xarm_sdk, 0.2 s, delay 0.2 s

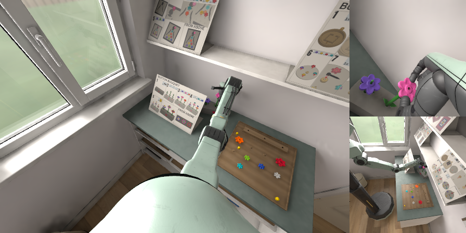R 828 -336 987, 11 -3 -99, 96 -26 11, 22, tips 23 28 128, 23 84 130, 8 54 76, -13 51 68. Base. Camera 107 -1 1618, 64 0 -77, 0 -100 0
arm.set_servo_cartesian([828.1, -336.2, 987.4, 173.8, -0.1, 75.0])
arm.set_gripper_position(163)
arm.move_thumb(22.8, 27.7, 128.5)
arm.move_index(22.5, 84.3, 130.0)
arm.move_middle(8.2, 53.6, 76.3)
arm.move_ring(-13.4, 50.7, 67.5)
base.move(0.0, 0.0, 0.0)

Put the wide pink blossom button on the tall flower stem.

arm.set_servo_cartesian([828.2, -336.4, 978.2, 173.7, -0.1, 75.0])
arm.set_gripper_position(51)
arm.move_thumb(23.1, 33.7, 126.6)
arm.move_index(23.5, 77.5, 128.1)
arm.move_middle(8.2, 53.6, 76.2)
arm.move_ring(-13.4, 50.7, 67.4)
